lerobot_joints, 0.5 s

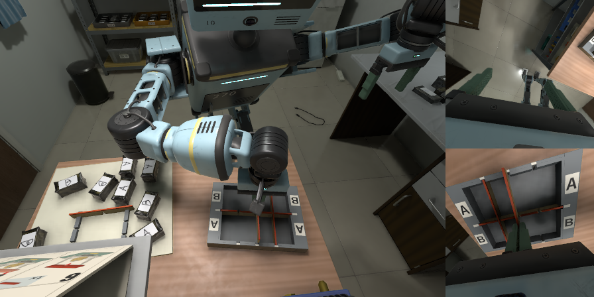R joints 131 23 -85 84 -85 97 -98, 574 -101 66, -1 1 -100, -34 -94 0, 2. L joints 160 54 -88 103 -62 113 -125, 449 293 248, 0 0 -100, 0 -100 0, 110. Torso joints 264. Base. Camera 810 -266 595, -63 19 -76, 29 96 0
{"right_j1.pos": 131.1, "right_j2.pos": 23.3, "right_j3.pos": -85.1, "right_j4.pos": 84.4, "right_j5.pos": -85.2, "right_j6.pos": 97.3, "right_j7.pos": -98.2, "right_grip.pos": 2, "left_j1.pos": 159.8, "left_j2.pos": 54.4, "left_j3.pos": -88.3, "left_j4.pos": 103.2, "left_j5.pos": -62.3, "left_j6.pos": 113.1, "left_j7.pos": -125.0, "left_grip.pos": 100, "t1.pos": 263.8, "forward.pos": 0.0, "left.pos": 0.0, "turn_left.pos": 0.0}

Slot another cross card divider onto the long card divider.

{"right_j1.pos": 130.5, "right_j2.pos": 23.4, "right_j3.pos": -85.6, "right_j4.pos": 85.2, "right_j5.pos": -86.3, "right_j6.pos": 96.7, "right_j7.pos": -97.6, "right_grip.pos": 0, "left_j1.pos": 159.8, "left_j2.pos": 54.4, "left_j3.pos": -88.3, "left_j4.pos": 103.2, "left_j5.pos": -62.3, "left_j6.pos": 113.1, "left_j7.pos": -125.1, "left_grip.pos": 100, "t1.pos": 263.9, "forward.pos": -0.1, "left.pos": -0.2, "turn_left.pos": 0.0}
